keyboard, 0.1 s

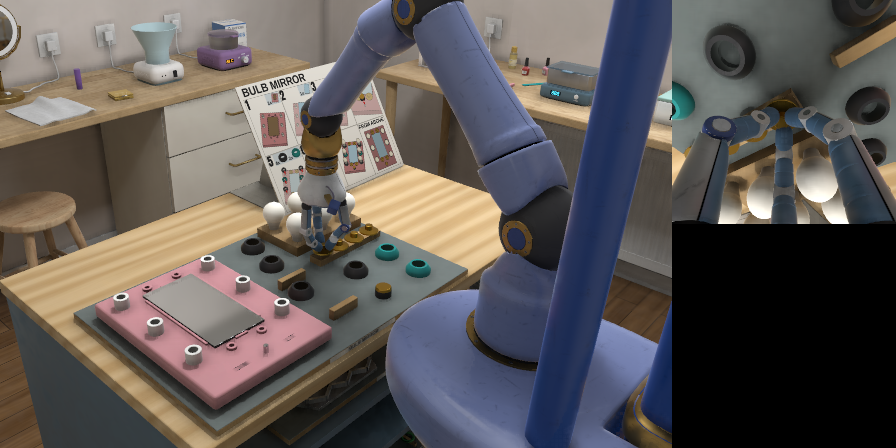R -21 642 1164, 0 100 -1, -96 1 27, 8, tips 0 -14 147, 9 4 147, -11 6 147. Base. Camera 696, 0 46 89, 100 -1 0

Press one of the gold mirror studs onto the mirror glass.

> a9 r9 s4 q1 x8
